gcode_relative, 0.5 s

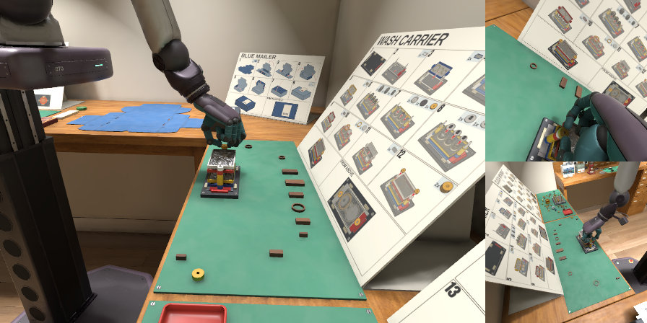R 503 55 949, -1 0 -100, 99 12 -1, 3, tips 16 34 107, 20 59 109, 7 44 72, -10 41 65, -22 40 58. Base. Camera 690 -547 1186, -21 89 -39, 97 24 3

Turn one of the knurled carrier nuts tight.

G91 G1 X0.0 Y0.0 Z0.0 A0.0 B0.0 C0.0 S8.5
M100 (thumb) -3.8 -7.8 2.2
M100 (index) 1.2 9.7 2.5
